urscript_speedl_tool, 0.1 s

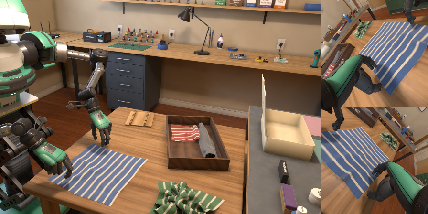R -361 635 748, -4 100 1, 99 4 -12, 52, tips 15 13 124, 24 80 126, 6 80 125, -10 40 66, -21 39 60. L -258 636 984, -3 100 2, -74 -4 67, 52, tips 15 -13 124, 24 -80 125, 6 -80 125, -10 -40 66, -21 -39 60. Base. Camera 1425, 2 42 91, 100 -4 0

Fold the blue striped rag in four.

speedl(in_tool([-0.021, 0.130, -0.013, -0.07, 0.03, 0.47]), a=5) # right
rq_move(117) # right
set_thumb([0.000, 0.000, 0.000]) # right
set_index([0.000, 0.000, 0.000]) # right
set_middle([0.000, 0.000, 0.000]) # right
set_ring([0.000, 0.000, 0.000]) # right
set_little([0.000, 0.000, 0.000]) # right
speedl(in_tool([-0.004, -0.136, -0.017, 0.06, 0.05, -0.58]), a=5) # left
rq_move(117) # left
set_thumb([0.000, 0.000, 0.000]) # left
set_index([0.000, 0.000, 0.000]) # left
set_middle([0.000, 0.000, 0.000]) # left
set_ring([0.000, 0.000, 0.000]) # left
set_little([0.000, 0.000, 0.000]) # left
set_base([0.000, 0.000, 0.00])
